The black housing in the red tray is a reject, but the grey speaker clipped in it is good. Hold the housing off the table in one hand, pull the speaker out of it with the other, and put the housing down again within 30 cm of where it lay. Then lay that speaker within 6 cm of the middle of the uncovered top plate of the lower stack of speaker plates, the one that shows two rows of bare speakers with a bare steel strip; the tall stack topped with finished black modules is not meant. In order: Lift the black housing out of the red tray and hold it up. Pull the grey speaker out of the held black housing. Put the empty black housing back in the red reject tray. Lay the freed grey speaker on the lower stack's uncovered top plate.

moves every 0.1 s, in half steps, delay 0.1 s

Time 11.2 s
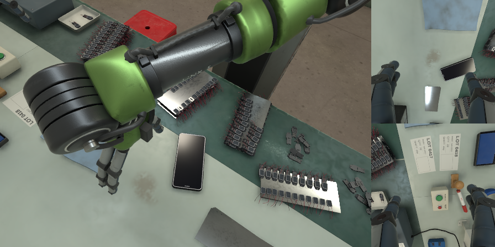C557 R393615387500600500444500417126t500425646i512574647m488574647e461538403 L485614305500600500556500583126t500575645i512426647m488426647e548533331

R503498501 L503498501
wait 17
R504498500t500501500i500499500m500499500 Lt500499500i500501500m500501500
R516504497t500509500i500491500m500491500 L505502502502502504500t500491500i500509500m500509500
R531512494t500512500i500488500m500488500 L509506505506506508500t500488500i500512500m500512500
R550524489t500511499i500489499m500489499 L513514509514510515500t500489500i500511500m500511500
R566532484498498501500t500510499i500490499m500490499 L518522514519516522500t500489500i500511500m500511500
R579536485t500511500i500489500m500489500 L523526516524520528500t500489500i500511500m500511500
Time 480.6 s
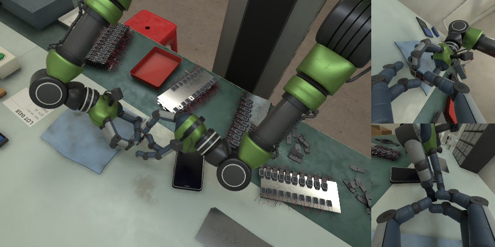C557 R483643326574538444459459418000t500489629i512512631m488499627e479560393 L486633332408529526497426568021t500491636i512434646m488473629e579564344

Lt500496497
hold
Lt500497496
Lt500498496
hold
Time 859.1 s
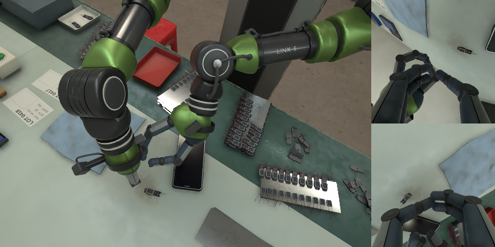C557 R477636310489597521444477580000t500495629i512504630m488505630e495563394 L492627310429556459570555454011t500515645i512487647m488487646e602566358

Rt500490500i500511500m500510500 L506502499504498498500
Rt500486500i500513500m500514500 L508504498506496499500
Ri500512500 L513506498506494499500
Rt500493500 L516508497508492498500m500499500
L521508497510492498500
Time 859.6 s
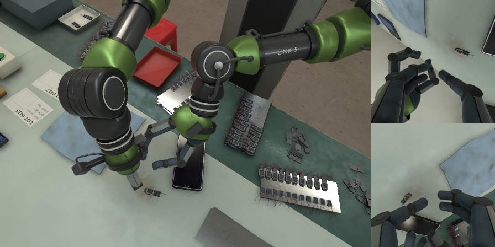C557 R477636309489597521444477580021t500481629i512518630m488518630e495563394 L494628310430558459572556458021t500519645i512482647m488482646e602566358

L522510496514490498500
L525510497516490497500
L528512498518488496500
L530512497518486496500
L530514499521484497500
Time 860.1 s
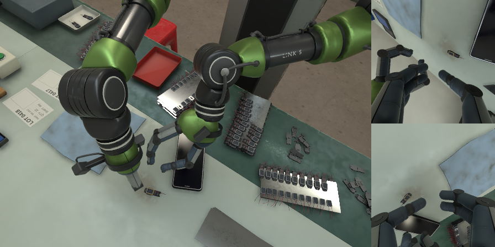C557 R477636310489597521444477580023t500479629i512519630m488519630e495563394 L499631309434564460575558470021t500519645i512482647m488481647e603566359

L533514500522484496500
L535514503525484497500
L536514505525482497500
L537514507527482496500
L537514509528480498500
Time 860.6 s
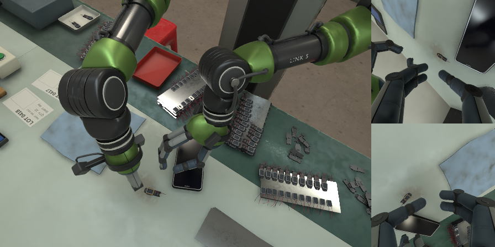C557 R477636309489597521444477580023t500479629i512519630m488519630e495563394 L505634309440572464579560488021t500519645i512482647m488481647e604565360

R501498502500498500500 L537512509530480497500
R499498503501494502500 L537512513530480499500
R498496501502490504500 L535510514531480501500
R496494502502486504500 L535510519533478500500
R496494502502484504500 L534508519534478502500
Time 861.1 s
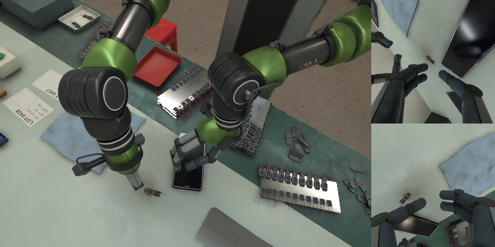C557 R476636310487597521441475577023t500479629i512519630m488519630e495563394 L512636312445579472579560512021t500519645i512482647m488481647e605565362

R496494502503480505500 L531506523536478501500
R496492500503478505500 L529504524537478503500
R496492500503474507500 L526502527537478503500
R494490501502472508500 L524500528537478504500
R494490501503470507500 L523498529538478506500
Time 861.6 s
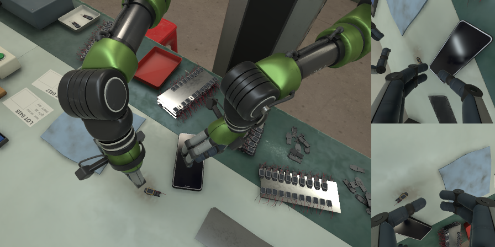C557 R475635309480596520431472567023t500479629i512519630m488519630e495562393 L518638317447583484575555538021t500519645i512482647m488481647e606565365

R495490498503468507500 L520496528537478509500
R495490498503464507500 L516494530537478509500
R496490495503462507500 L514494529537478509500
R496488495503460507500 L509492529538478511500
R497488493505458506500 L507490528537478513500
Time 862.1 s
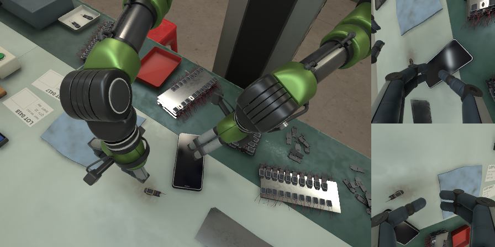C557 R474633308471594516419467548023t500479629i512519630m488519630e495562391 L521637322444582497564546562021t500519645i512482647m488481647e606565367

R499490494504456505500 L503486525535478514500
R500490491504456505500 L502484523536480516500
R501492493504454505500 L499484521536480516500
R503492492504454505500 L498482519535480519500
R505494491505452502500 L496480515534480519500
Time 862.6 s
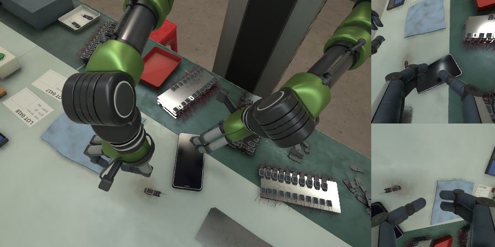C557 R473631307464593509410462520023t500479629i512519630m488519630e495561389 L521634327435575508549534580021t500519645i512482647m488481647e606564370

R506496490504452500500 L495478513534480519500
R508498489504452500500 L494478510532480520500
R511500490504452500500 L493478508530480521500
R513502490505452497500 L494476505528480522500
R515504490505452497500 L494476501528480522500
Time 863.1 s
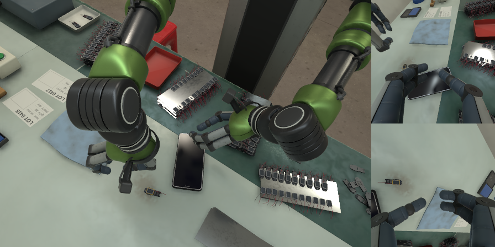C557 R475631304462592499408462489023t500479629i512519630m488519630e496560386 L519629329424563513533522592021t500519645i512482647m488481647e605564372

R516506492505452496500 L495476498526482523500
R519508493505452496500 L493474494525482524500
R519508493506454493500 L495474494523482525500
R521510492506454493500 L496474491522482523500
R522512494506456493500 L498476490522484523500
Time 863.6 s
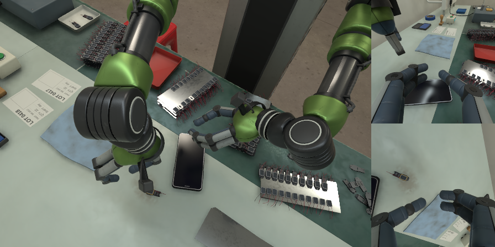C557 R478633302467594491415466459023t500479629i512519630m488519630e496559384 L518624328413548512519510598021t500519645i512482647m488481647e603564374

R522512496506458493500 L498476487519484522500
R517508499504470494500
L500490496507494510500
hold
hold
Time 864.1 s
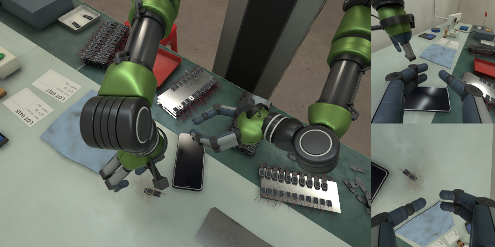C557 R482635301472595488424470442023t500479629i512519630m488519630e496558382 L518621326408538510512503599021t500519645i512482647m488481647e601564374

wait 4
L499498503
hold
hold
hold
R507504501501488497500 L501492497505494506500
R513508500502478495500 L502486490508490512500
R521510501504468494500 L503482488512488516500
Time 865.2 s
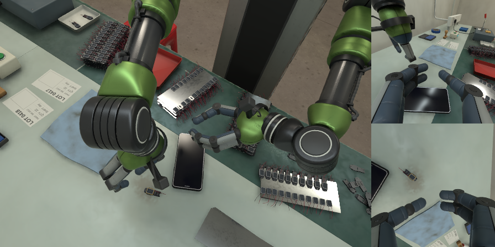C557 R482635301473595487425471440023t500479629i512519630m488519630e496558381 L517620325407537509510501599021t500519645i512482647m488481647e601564374

R523512502505466491500 L504480485511488519500
R523512502505468491500 L504480485511488519500
R521510503505470491500 L504480485510488517500
R521510503505472491500 L505482487510488517500
R520508504505474491500 L505484487510490515500
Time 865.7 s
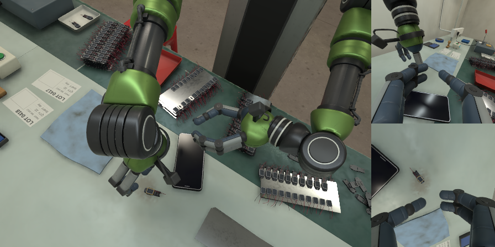C557 R486637301481597485438477425023t500479629i512519630m488519630e497557379 L518616322403525504502494600021t500519645i512482647m488481647e600564374

R518508505505478491500 L506486488507492514500
R515506504504480494500 L506486488505492511500
R512506503502484495500 L505488491504494509500
R511504504503486496500 L504490494503494507500
R506502504501490497500 L503494496503496505500
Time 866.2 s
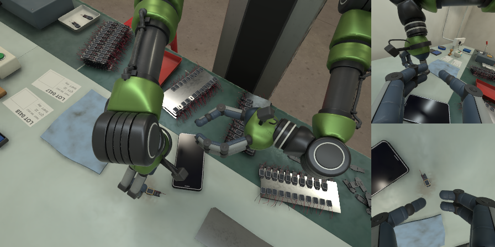C557 R490639301488598485449481416023t500479629i512519630m488519630e497556377 L519614319401516499497490599021t500519645i512482647m488481647e599564374

R505500502501494497500
L502496499502498504500
hold
hold
hold
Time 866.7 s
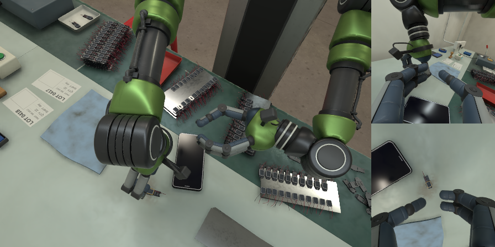C557 R490639301490598486452483414023t500479629i512519630m488519630e497556377 L519613319401514498496488599021t500519645i512482647m488481647e599564374

L499500503
hold
R499500503
R499510503e500510500 L501510502e499510498
R499526503e500526500 L501526502e500528500
R501544502e499544498 L501544502e499544498
R501552502e500554500 L501552502e500554500
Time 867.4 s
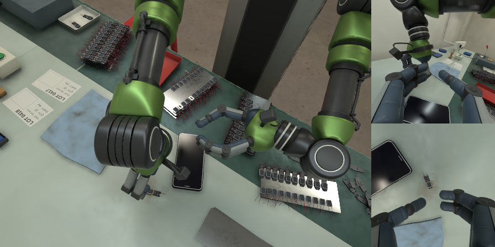C557 R490642302490598486452483414023t500479629i512519630m488519630e497559376 L519615319401514497496488599021t500519645i512482647m488481647e599567374

R501548502e500552500 L501548502e500552500
R501534502e500538500 L501534502e500538500
hold
hold
hold
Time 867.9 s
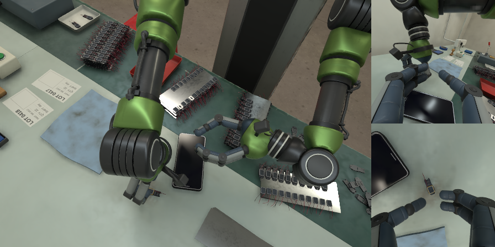C557 R490649302490598486452483414023t500479629i512519630m488519630e497566377 L519623319401514497496488599021t500519645i512482647m488481647e599574374

L499500503
hold
hold
R499502503504500498500
R499504503505500496500
R498508501508500494500
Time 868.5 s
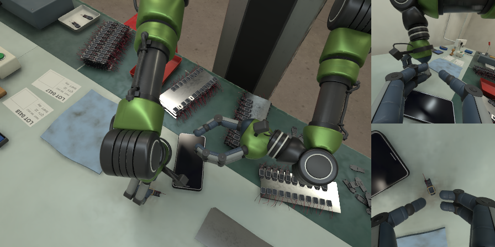C557 R490650302491599487452484414023t500479629i512519630m488519630e497566376 L519623319401514497496488599021t500519645i512482647m488481647e599574374

R498510501510500493500
R498512501510500493500
R500510500510500493500
R500512500510500493500
R500510500510500493500
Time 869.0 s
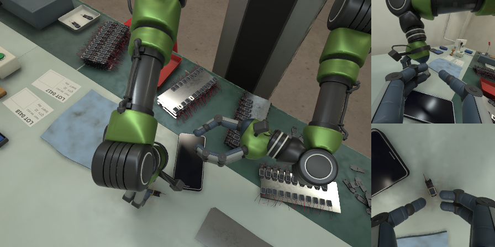C557 R490652302496600494451492413023t500479629i512519630m488519630e495562369 L519623319401514497496488599021t500519645i512482647m488481647e599574374

R498512501510500493500
R499512503510500493500
R499512503
R499512503505500496500
R499514503
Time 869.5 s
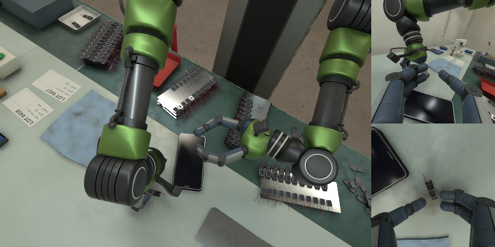C557 R490655302500600499451499413023t500479629i512519630m488519630e493556361 L519623319401514497496488599021t500519645i512482647m488481647e599574374

R499512503
R501508502
hold
hold
Rt500500501
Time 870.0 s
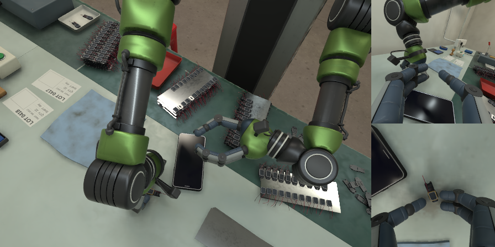C557 R490657302500600500451500413023t500480629i512519630m488519630e492553357 L519623319401514497496488599021t500519645i512482647m488481647e599574374

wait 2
R499500503t500504500i500495500m500495500
R499502503
Rt500504500m500495500
Rt500504501i500495500m500495500
Rt500504501m500495500
Rt500504501i500495500m500495500
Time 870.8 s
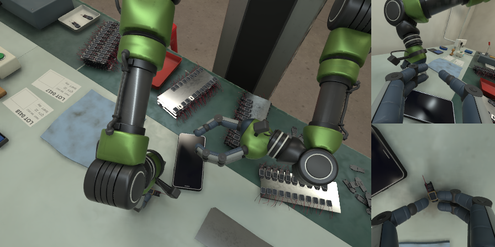C557 R490657302500600500451500413010t500485629i512513630m488513631e492553357 L519623319401514497496488599021t500519645i512482647m488481647e599574374

Rt500504501i500495500m500495500
Rt500499501i500501500m500495500
Ri500500499m500495500
Rt500502499i500497498m500500499
Rt500503499i500495498m500500499
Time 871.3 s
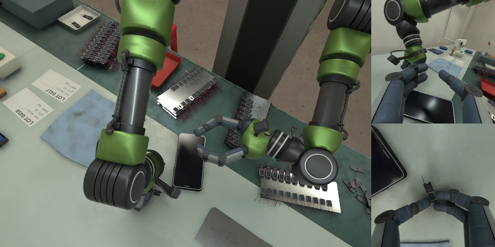C557 R490657302500600500451500413005t500487629i512512631m488506631e492553357 L519623319401514497496488599021t500519645i512482647m488481647e599574374

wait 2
R499496503
R499492503
R499486503
R501482502
R501478502495500504500
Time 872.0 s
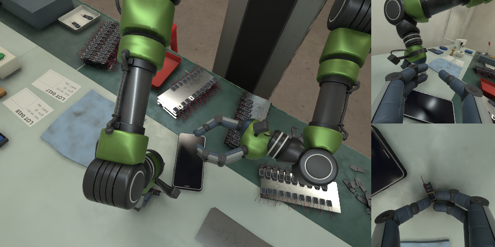C557 R490656301500600500451500413004t500488629i512512631m488506630e493555359 L519623319401514497496488599021t500519645i512482647m488481647e599574374

R502476504490500507500
R502476504485500511500
R503476505485500510500
hold
hold
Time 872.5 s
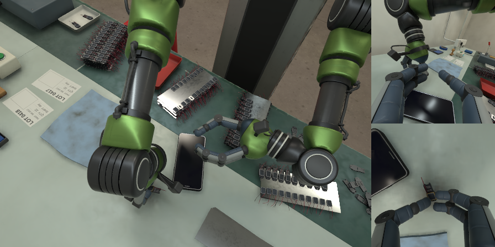C557 R490651302495600493451492413004t500488629i512512631m488506630e495563371 L519623319401514497496488599021t500519645i512482647m488481647e599574374

hold
hold
hold
hold
R497492504495500504500
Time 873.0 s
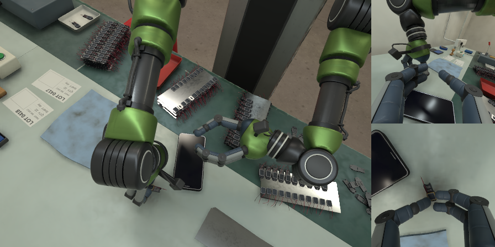C557 R490651302495600492451490413004t500488629i512512631m488506630e495563371 L519623319401514497496488599021t500519645i512482647m488481647e599574374

R494484507492500506500
R493478508488500508500
R490474511485502510500
R489472510484502512500
R490470511484500512500
